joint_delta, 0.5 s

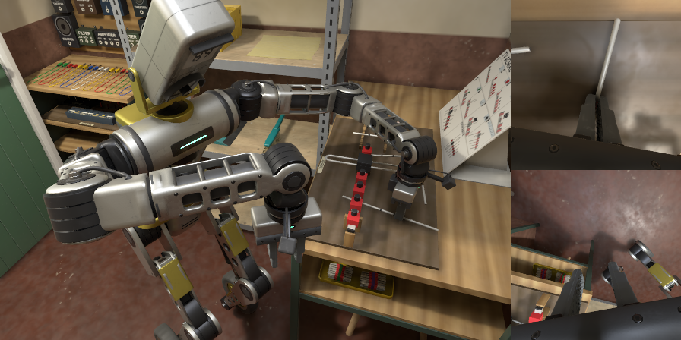R joints 116 19 -102 85 -65 89 96, 455 -50 1011, 0 0 -100, -54 -84 0, 35. L joints 76 59 -77 84 -97 91 38, 485 365 844, -1 -1 -100, 24 -97 0, 4. Torso joints 336. Base. Camera 743 -359 1547, -60 52 -61, 68 73 -5

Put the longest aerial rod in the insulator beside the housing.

L518427501334487500406496 B500500500
